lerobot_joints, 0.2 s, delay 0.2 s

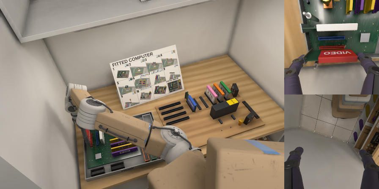R joints 152 4 -145 69 -85 71 35, 404 -243 380, 0 0 -100, 0 100 0, 126, tips 0 -74 146, 0 74 147. L joints 68 137 -108 61 -67 31 89, -192 707 95, 0 0 -100, -32 -95 0, 116, tips 0 67 146, 0 -66 147. Torso joints 481. Base. Camera -198 0 1006, 31 61 -73, 84 -53 -9
{"right_j1.pos": 152.3, "right_j2.pos": 3.8, "right_j3.pos": -145.4, "right_j4.pos": 68.9, "right_j5.pos": -84.8, "right_j6.pos": 71.1, "right_j7.pos": 35.3, "right_grip.pos": 100, "right_thumb_x.pos": 0.0, "right_thumb_y.pos": -74.4, "right_thumb_z.pos": 146.1, "right_index_x.pos": 0.0, "right_index_y.pos": 73.6, "right_index_z.pos": 146.7, "left_j1.pos": 68.1, "left_j2.pos": 136.5, "left_j3.pos": -107.6, "left_j4.pos": 60.7, "left_j5.pos": -67.3, "left_j6.pos": 31.1, "left_j7.pos": 89.3, "left_grip.pos": 92, "left_thumb_x.pos": 0.0, "left_thumb_y.pos": 66.9, "left_thumb_z.pos": 146.1, "left_index_x.pos": 0.0, "left_index_y.pos": -66.2, "left_index_z.pos": 147.5, "t1.pos": 480.6, "forward.pos": 0.0, "left.pos": 0.0, "turn_left.pos": 0.0}

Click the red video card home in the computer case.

{"right_j1.pos": 152.3, "right_j2.pos": 3.6, "right_j3.pos": -145.4, "right_j4.pos": 68.8, "right_j5.pos": -84.8, "right_j6.pos": 71.2, "right_j7.pos": 35.3, "right_grip.pos": 100, "right_thumb_x.pos": 0.0, "right_thumb_y.pos": -74.4, "right_thumb_z.pos": 146.1, "right_index_x.pos": 0.0, "right_index_y.pos": 73.6, "right_index_z.pos": 146.7, "left_j1.pos": 70.6, "left_j2.pos": 134.4, "left_j3.pos": -111.1, "left_j4.pos": 57.2, "left_j5.pos": -66.3, "left_j6.pos": 32.5, "left_j7.pos": 88.4, "left_grip.pos": 80, "left_thumb_x.pos": 0.0, "left_thumb_y.pos": 19.9, "left_thumb_z.pos": 145.1, "left_index_x.pos": 0.0, "left_index_y.pos": 1.8, "left_index_z.pos": 138.5, "t1.pos": 480.5, "forward.pos": 0.0, "left.pos": 0.0, "turn_left.pos": 0.0}
